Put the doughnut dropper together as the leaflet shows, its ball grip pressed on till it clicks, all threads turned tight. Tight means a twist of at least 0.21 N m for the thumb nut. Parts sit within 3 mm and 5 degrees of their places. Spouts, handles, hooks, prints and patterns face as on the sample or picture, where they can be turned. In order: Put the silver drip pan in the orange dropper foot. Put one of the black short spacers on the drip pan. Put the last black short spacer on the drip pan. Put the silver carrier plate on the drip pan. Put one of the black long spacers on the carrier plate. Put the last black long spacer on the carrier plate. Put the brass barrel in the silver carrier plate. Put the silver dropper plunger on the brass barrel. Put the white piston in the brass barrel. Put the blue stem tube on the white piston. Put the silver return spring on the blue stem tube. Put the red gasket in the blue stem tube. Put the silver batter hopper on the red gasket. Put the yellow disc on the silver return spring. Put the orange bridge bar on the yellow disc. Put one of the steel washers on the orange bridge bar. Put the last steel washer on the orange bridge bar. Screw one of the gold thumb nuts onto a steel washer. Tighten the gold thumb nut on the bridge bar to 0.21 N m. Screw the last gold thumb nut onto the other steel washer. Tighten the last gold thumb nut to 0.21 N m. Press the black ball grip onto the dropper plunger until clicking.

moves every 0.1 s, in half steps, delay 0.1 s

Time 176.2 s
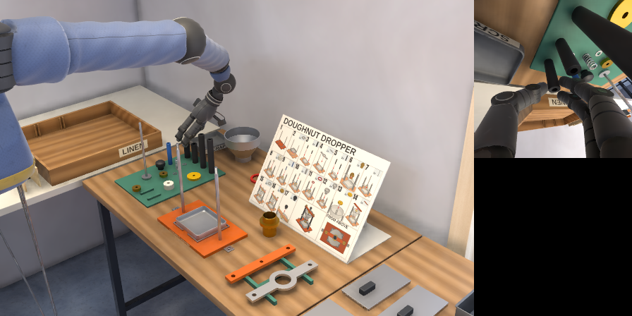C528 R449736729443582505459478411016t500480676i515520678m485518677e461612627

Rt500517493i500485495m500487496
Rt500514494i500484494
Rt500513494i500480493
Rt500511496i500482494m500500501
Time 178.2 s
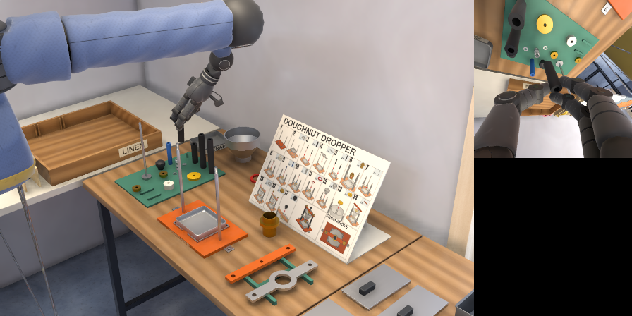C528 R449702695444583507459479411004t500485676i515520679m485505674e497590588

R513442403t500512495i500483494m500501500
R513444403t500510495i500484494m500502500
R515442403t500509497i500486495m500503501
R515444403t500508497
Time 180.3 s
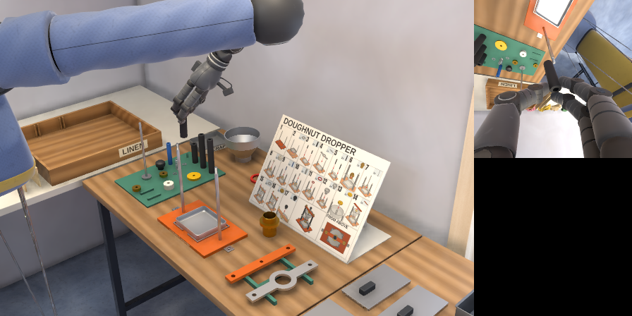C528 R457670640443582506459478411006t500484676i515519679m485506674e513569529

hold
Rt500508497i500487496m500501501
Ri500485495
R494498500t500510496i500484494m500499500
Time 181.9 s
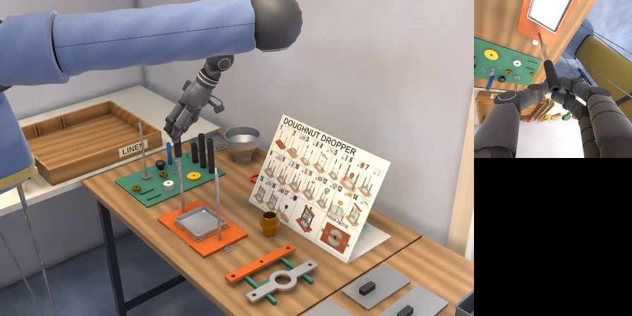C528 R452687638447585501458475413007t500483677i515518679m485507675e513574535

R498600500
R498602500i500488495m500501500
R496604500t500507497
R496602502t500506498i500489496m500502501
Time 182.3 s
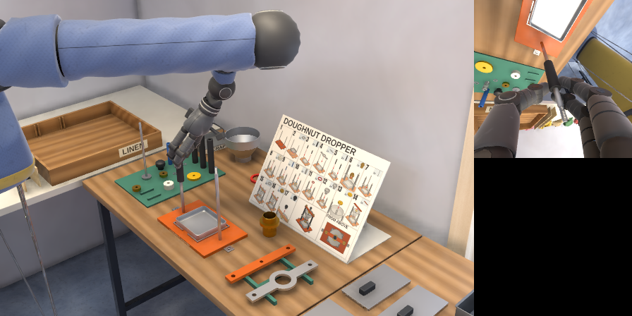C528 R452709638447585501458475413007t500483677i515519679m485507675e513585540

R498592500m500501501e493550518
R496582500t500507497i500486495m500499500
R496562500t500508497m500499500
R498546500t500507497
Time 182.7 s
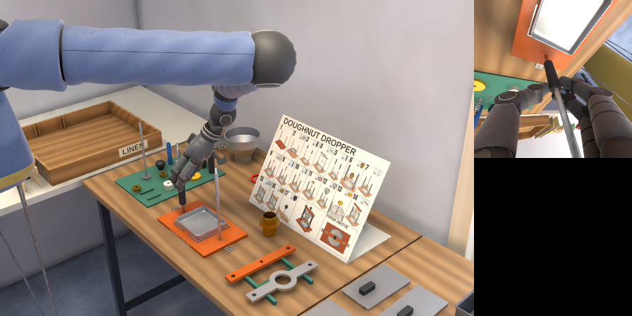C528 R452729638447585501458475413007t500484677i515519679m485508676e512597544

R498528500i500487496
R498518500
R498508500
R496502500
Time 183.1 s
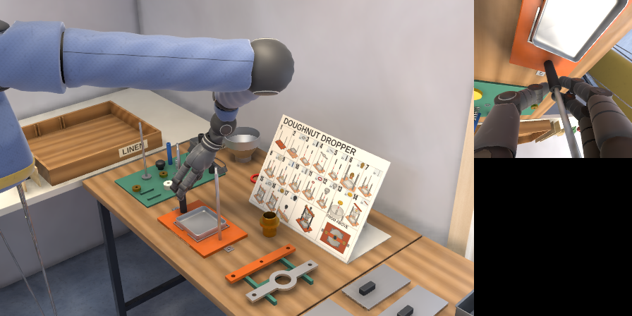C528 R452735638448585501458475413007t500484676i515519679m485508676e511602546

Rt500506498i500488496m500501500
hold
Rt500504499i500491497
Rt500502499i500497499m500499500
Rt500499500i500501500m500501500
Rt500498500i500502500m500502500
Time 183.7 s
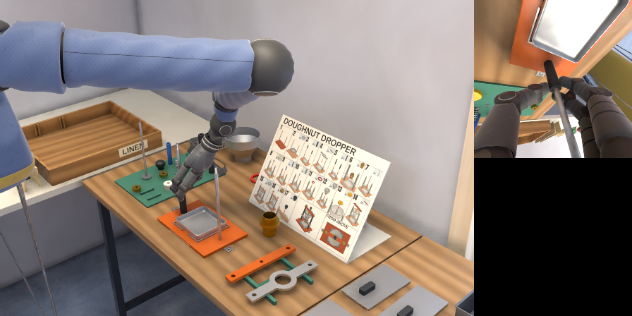C528 R452735638448585501458475413008t500483677i515519679m485508676e511602546

Rt500497500i500503500m500504500
R498498500t500496500i500504500m500505501
Rt500488500i500511500m500516502
Rt500488500i500509499m500518502
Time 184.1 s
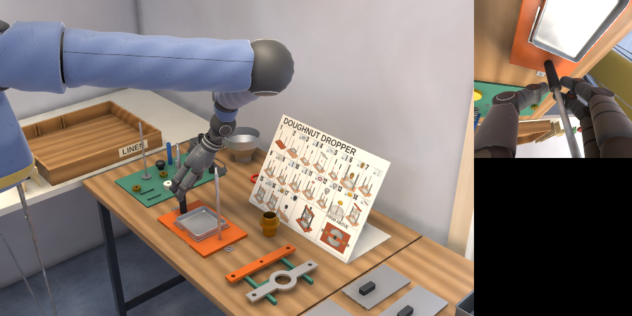C528 R452735638448585501458475413014t500480677i515523679m485511676e511602546

Ri500506499
Rm500508501
hold
Rm500502500
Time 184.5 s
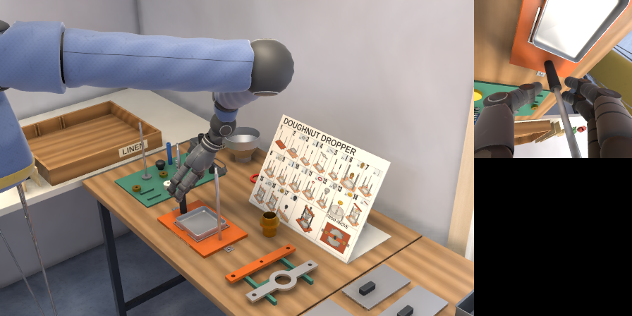C528 R452735638448585501458475413039t500469677i515531678m485528678e511602546

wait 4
R498496500
R502488500
R508478500
R516462499500502500500
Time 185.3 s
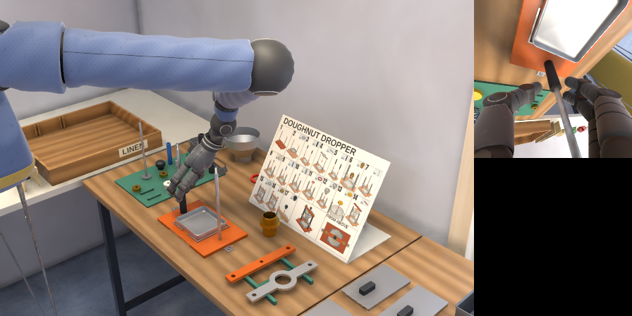C528 R452734638448585501458475413040t500468677i515531678m485530678e511602545

R520448497500506500500
R510446495500516500500
R496452496500524500500e509488449
R486458499500532500500e507496440
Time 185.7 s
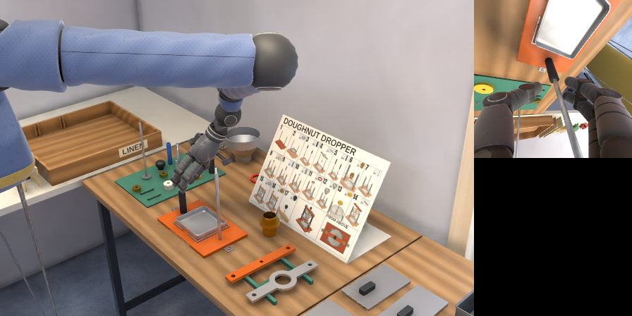C528 R456725637448585504453476415040t500468677i515531678m485530678e512597539

R482462503502536498500e505506436
R480466507502538498500e503510440
R478472507500538500500e501512448
R481472511502538500500e502508452
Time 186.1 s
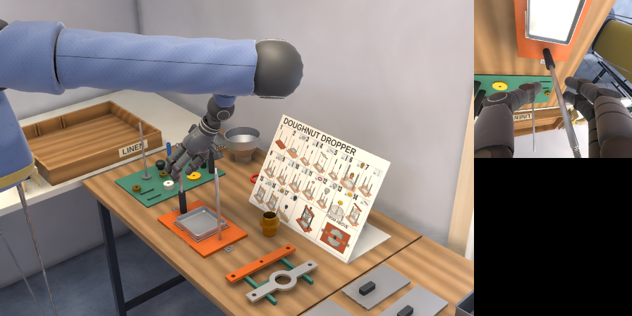C528 R453717638452586518433477430040t500468677i515531678m485530678e514597527

R481474515502538500500
R483478519502538500500
R487480525502538500500
R489486529502538500500
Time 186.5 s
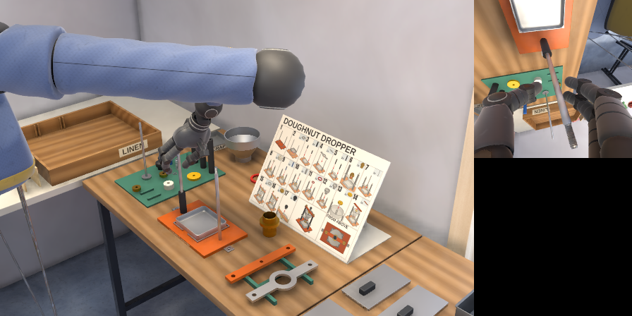C528 R450712642459586531416478451040t500468677i515531678m485530678e514599519

R490490533502538500500
R492490536502538498500
R492490536502538498500e499510510
R492492534502538498500
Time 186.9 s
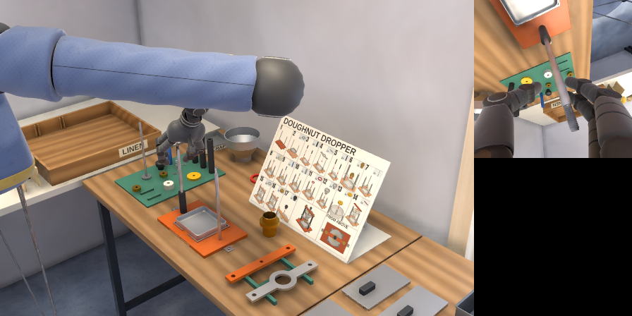C528 R449710649470586542405478477040t500468677i515531678m485530678e513602519

R494492536502538498500
R494494536502538498500
R496494538502538500500
R496498538502538500500
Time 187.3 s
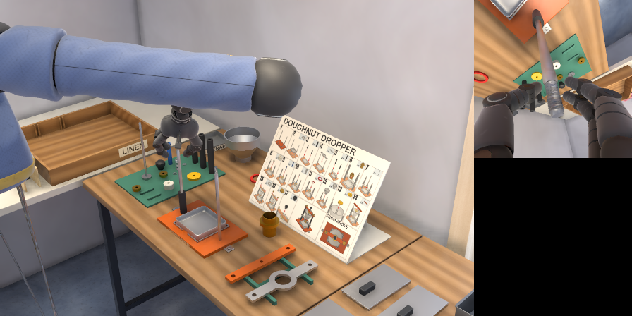C528 R449709657484586549402480504040t500468677i515531678m485530678e513605524

R496502540502538498500e495510550
R498502542502538498500e493508556
R500502544502538498500
R500506544500538498500
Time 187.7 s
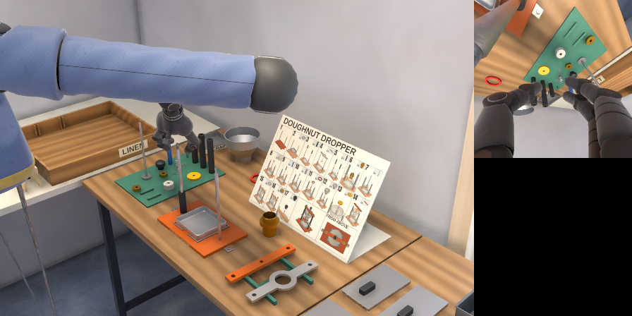C528 R449709665499585553407479531040t500468677i515531678m485530678e512607535

R502506546500538498500
R505506550502540498500
R507508550502540496500
R504508548500538496500
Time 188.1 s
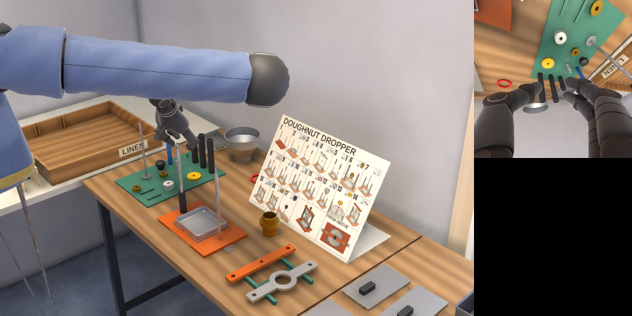C528 R451711675514585552420479556040t500468677i515531678m485530678e508611551

R504508548500538498500e469506592
R504508548500540498500
R504508548500540498500
R504508548500538498500
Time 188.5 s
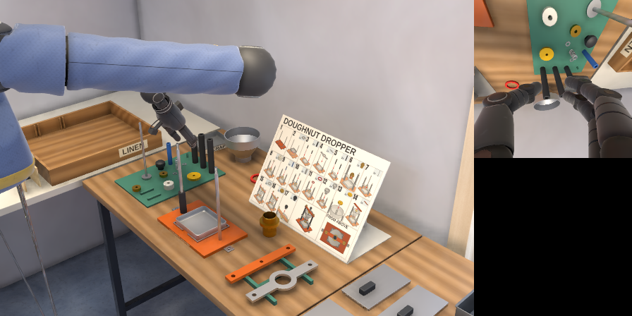C528 R454713686529584546438479576040t500468677i515531678m485530678e502613570

R504508548500538496500e453490601
R504510548500538496500e448458613
R505508550500540498500e440442617
R504510548500540498500e432444614
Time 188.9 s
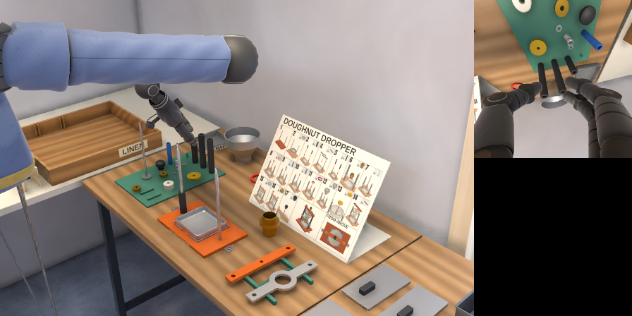C528 R455716696541583537461479590040t500468677i515531678m485530678e492610591

R500510546500538498500e427444608
R496514542500538498500e419452604
R494516540500540498500e411462601
R492522538500540498500e411474591
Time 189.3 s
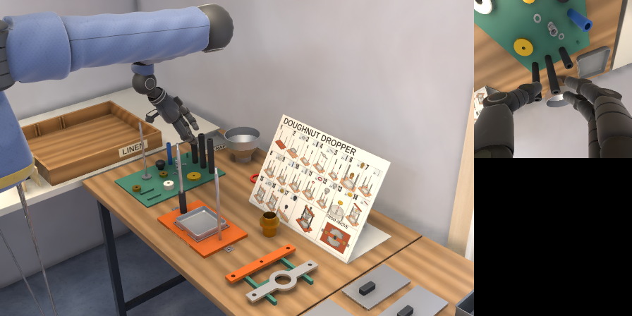C528 R457719706551583524488479597040t500468677i515531678m485530678e477598614

R492522538500536498500e408482583
R494522536500532500500e413494571
R498516532500528500500e431512552
R499510522502520500500
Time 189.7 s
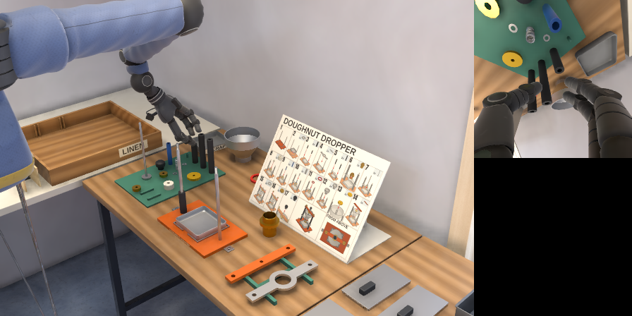C528 R456725714556582510515479597040t500468677i515531678m485530678e458594632

R499506512502512500500
R500500504
hold
hold
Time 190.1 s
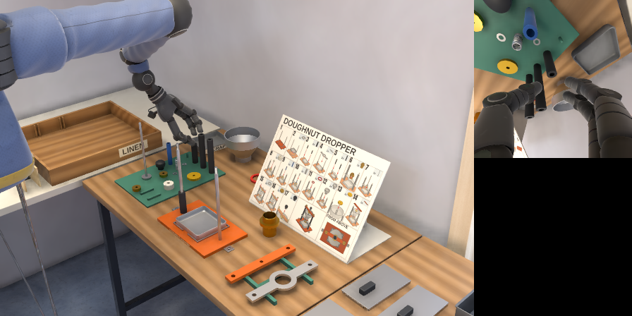C528 R456726717557582504525478594040t500468677i515531678m485530678e452596636

hold
hold
hold
R500498500
hold
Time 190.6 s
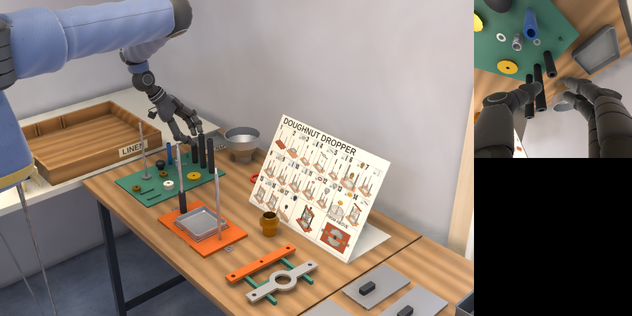C528 R456726717557582505524478594040t500468677i515531678m485530678e452597636

hold
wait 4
R500506498t500502500i500499500m500499500
R500516498t500508498i500494499m500495499
R500530500t500503500i500498500m500499500
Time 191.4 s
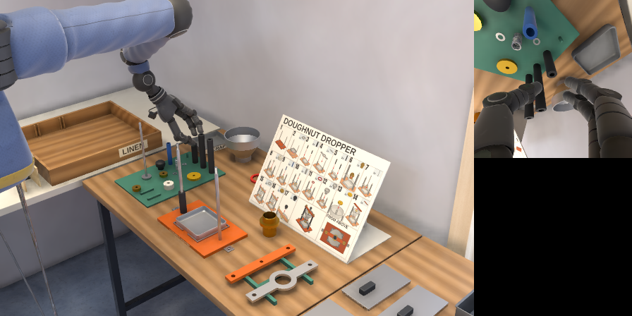C528 R457727717557582505524478594040t500468677i515531678m485530678e453597636

R498536500t500509497i500493498m500493498
R498532500t500499501i500499501m500499501
R498520500t500505499i500496499m500497499
Rt500496501i500501501m500501501
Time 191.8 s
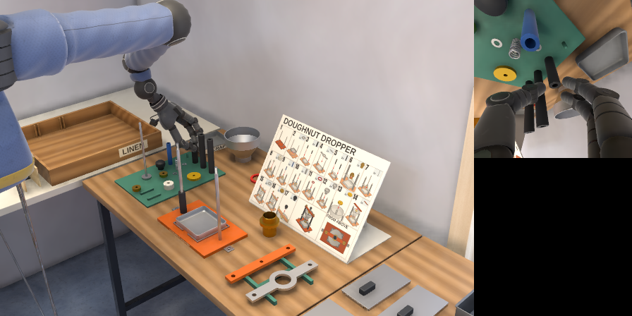C528 R457735717557582504525478594027t500476675i515525677m485525677e451603636

R496500498t500497501
hold
hold
Rt500504500i500496500m500497500
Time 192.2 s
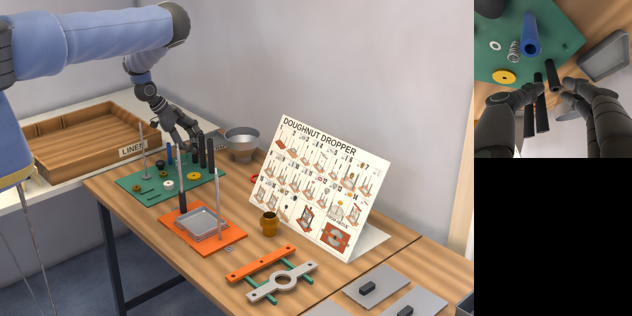C528 R457736717557582505524478594031t500472677i515526678m485526678e451604636

Rt500512500i500488500m500489500
Rt500512500m500489500
Rt500502499i500498499m500498499
Rt500507497i500494497m500495498
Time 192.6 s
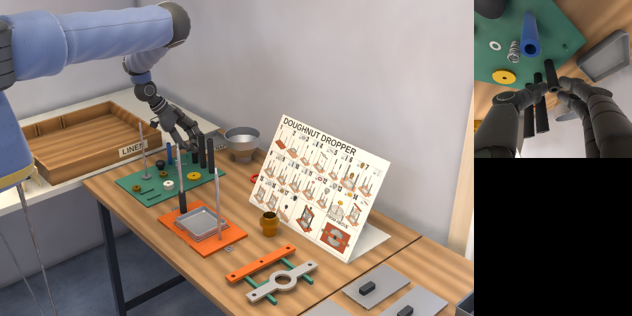C528 R457736717557582505524478594014t500481677i515519679m485517678e451604636

Rt500514493i500488494m500492496
Rt500518493i500485495m500488496
Ri500485495
Ri500482494m500494498
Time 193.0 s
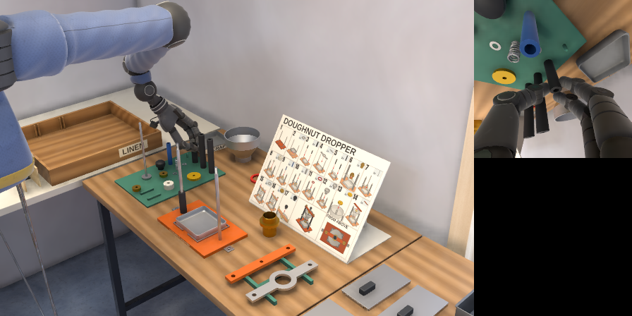C528 R457736717557582505524478594007t500485675i515520678m485510674e451604636

R498496498i500480493m500495499
hold
Rt500513494i500479492
R498494498
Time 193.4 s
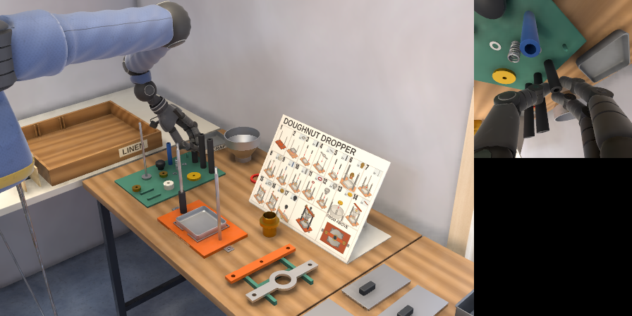C528 R457736717557582505524478594006t500486675i515520678m485508674e451603636

R498486498
R496474498
R496456494e504470502
R493438486498496498500
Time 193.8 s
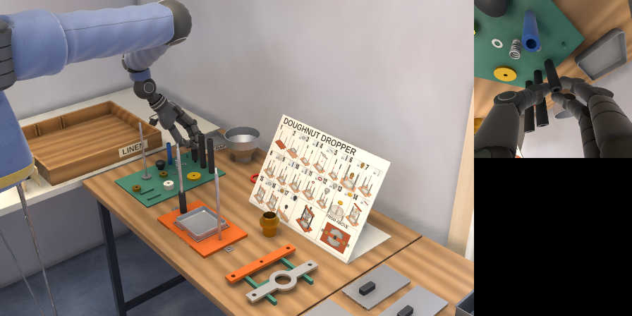C528 R457732717557582505524478594005t500486675i515520678m485507674e452602636

R492426462498486498500
R493424438500476500500
R504430416500470500500
R513440405498468500500e590430423
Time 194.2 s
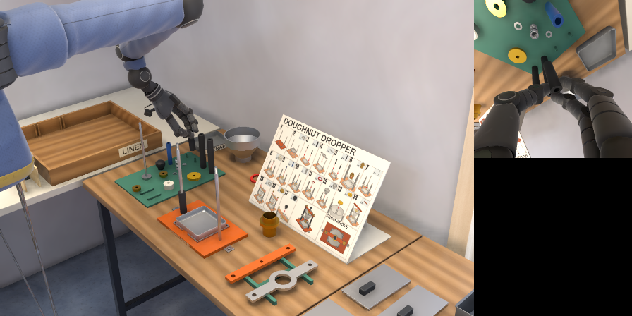C528 R455717708556582512512477597005t500486675i515520678m485506674e461589630

R523448401498466500500e590434411
R525452401498464500500e591436399
R525456397498464502500e590448389
R527448402498466502500e588444377
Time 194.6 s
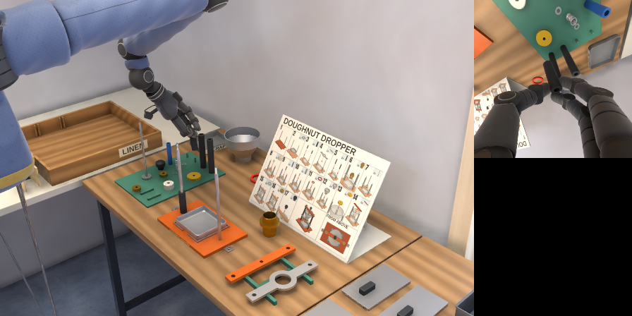C528 R460707687551582526486478597005t500486675i515520678m485506674e480574612

R527454402498466500500e585454365
R527456404498466500500e579458358
R525458411498466500500e565450360
R524460417500468500500e559456353
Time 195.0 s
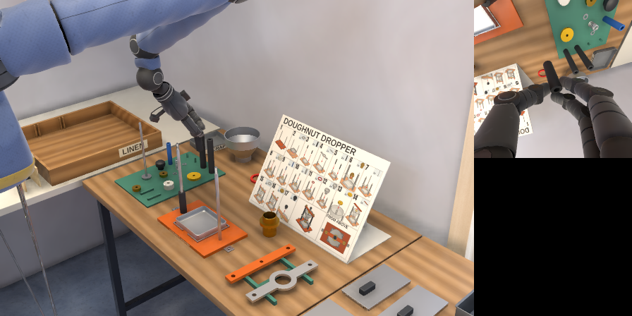C528 R466697667543582538463478590005t500486675i515520678m485506674e496563586

R520460421500470502500t500513495i500478491e556474341
R520462423498472502500e550488335
R520464427500474502500e541496330
R520464429500474500500
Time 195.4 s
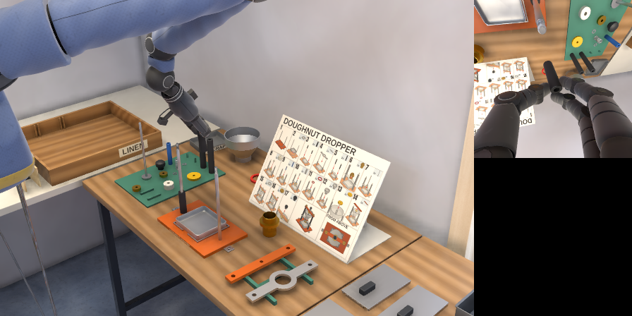C528 R470689650534582546444478580005t500486675i515520678m485506674e507555555

R520464427500472500500
R520464429500472502500
R520464429500474502500e499512324
R520464429500474500500e489514328
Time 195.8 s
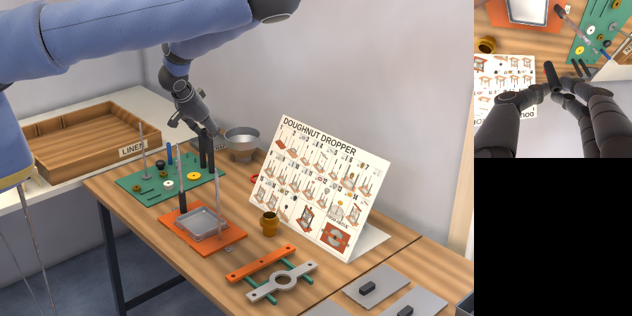C528 R475682635524582552430478568005t500486675i515520678m485506674e512555519

R518464429500472500500e479518329
R520464425500472500500e469524327
R522464423500472500500e458528336
R524466419500470500500e448532338
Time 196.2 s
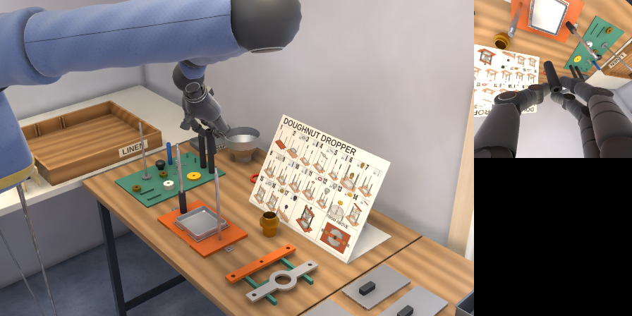C528 R479675619514582556417478552005t500486675i515520678m485506674e507558484

R524470417498468500500
R522478421500470500500
R518490427500474500500t500513495i500477491m500497498e444570383
R513498443498480502500e458564416
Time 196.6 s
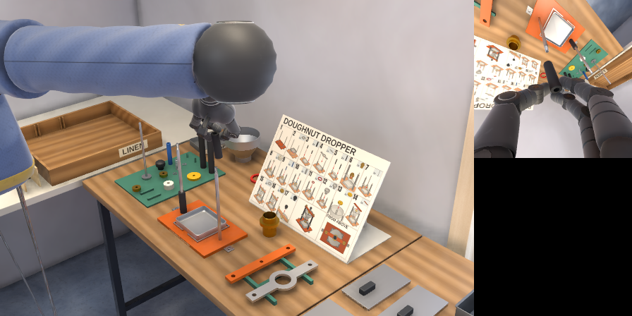C528 R484670601501582558408478532005t500486675i515520678m485506674e496565453

R508502462498488500500e471540451
R505502482498494500500e485518475
Rt500513495i500478491m500499500e491512486
hold
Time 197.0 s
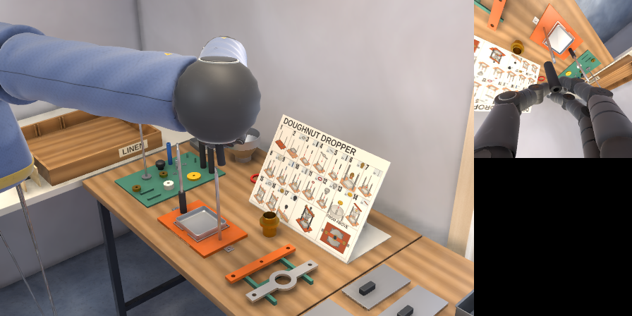C528 R486670594496582557406478525004t500485675i515519678m485505673e490574441

hold
Rt500512496m500499500
Rt500511496i500480492
Rm500501500
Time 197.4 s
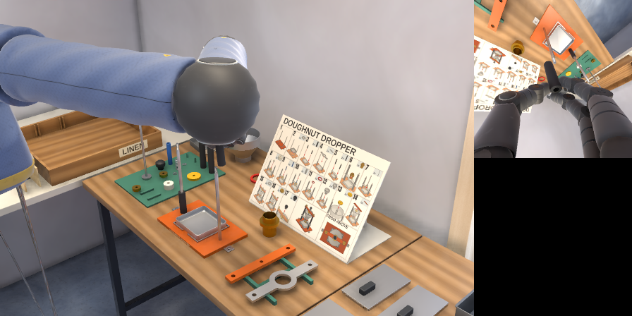C528 R486670594496582557406478525005t500485676i515519678m485506674e489575440

Rt500510496i500483493
Rt500509497i500484494m500502501
R494496502t500508497
Ri500483494
Rt500507497
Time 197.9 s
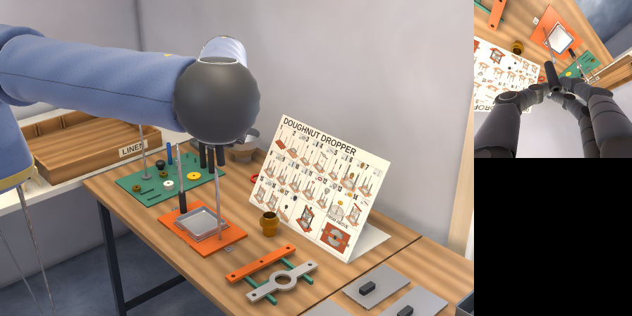C528 R485670594496582557406478525006t500485676i515519678m485507674e490575441

Rm500501500
Ri500484494
Rt500507498m500502501
Ri500483493m500502500
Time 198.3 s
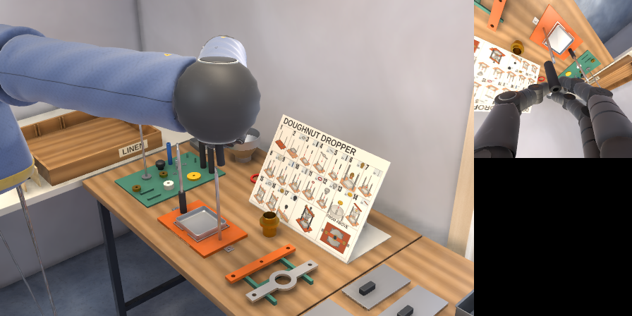C528 R485670594496582557406478525006t500484676i515519678m485507674e490575441

R496498502t500507497m500501500
hold
Ri500485494
Rt500509497i500484494m500499500
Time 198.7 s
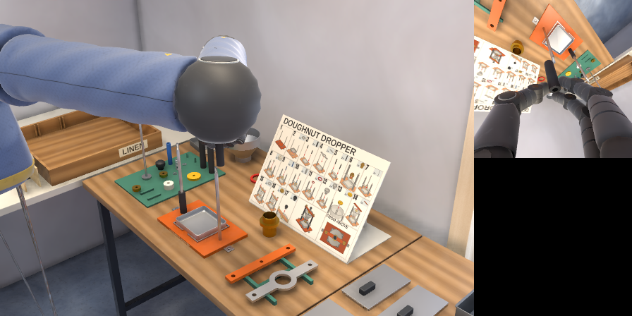C528 R485670594496582557406478525007t500484676i515518678m485508675e490575441

Rt500511496i500482493m500497499
Rt500512496
Ri500481493m500497499
Ri500482493m500498499
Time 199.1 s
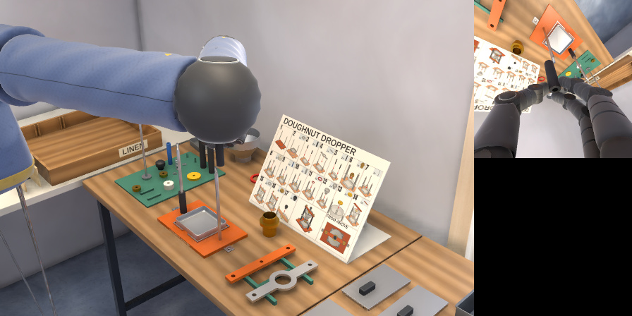C528 R485670594496582557406478525006t500484677i515518678m485507675e490575441

Rt500511496i500483493
Rt500509496i500484494m500499500
Rt500508497i500485495m500501500
Ri500486495
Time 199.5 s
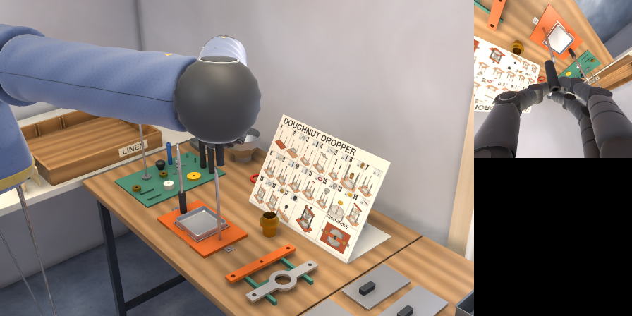C528 R485670594496582557406478525007t500484677i515518678m485507675e490575441

Ri500485494
Rt500507497i500484494
R494498504498498500500
R489500513496498500500t500508497
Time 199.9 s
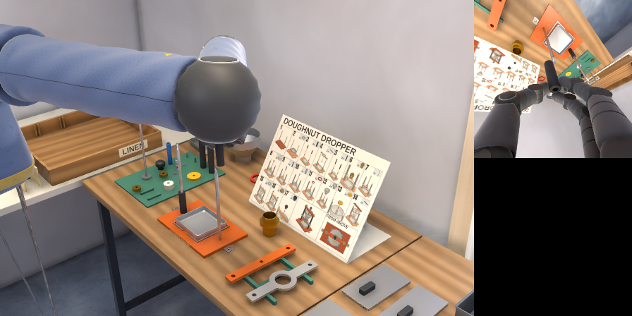C528 R485670594496582557406478525007t500484677i515518679m485508675e490575441

R485504523492500500500t500509497m500499500
R481508529490502501500i500484494
R483514525492500500500t500510496i500484493
R489518511
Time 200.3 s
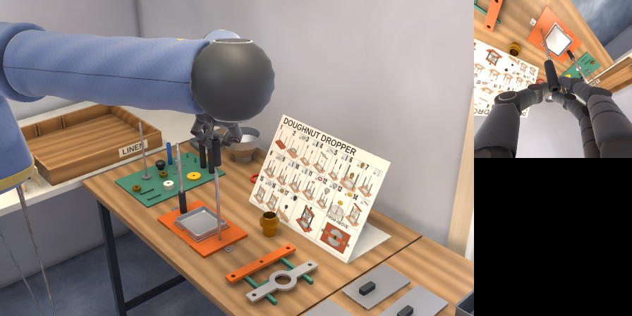C528 R483672599495585552406479526007t500483677i515518678m485508675e495571450

R494524500498500500500t500509497i500485494e504518502
R496526496e502524498
R498538498
R498552502
